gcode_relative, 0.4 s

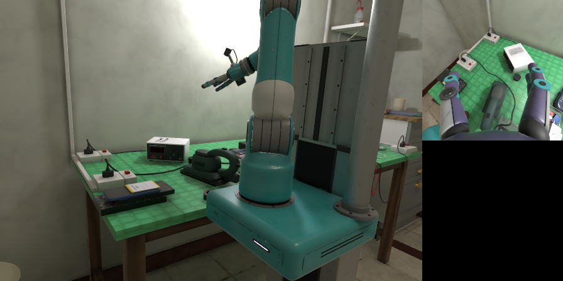R -15 -368 336, 53 -69 -50, -81 -59 -4, 106, tips 0 -63 122, 10 62 123, -10 62 123. Camera 547 470 360, -55 -81 -21, -83 55 4

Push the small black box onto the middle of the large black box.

G91 G1 X0.0 Y0.0 Z0.0 A0.0 B0.0 C0.0 S0.0
M100 (thumb) 0.0 87.6 -9.8
M100 (index) 0.0 -50.8 7.1
M100 (middle) 0.0 -50.8 7.1
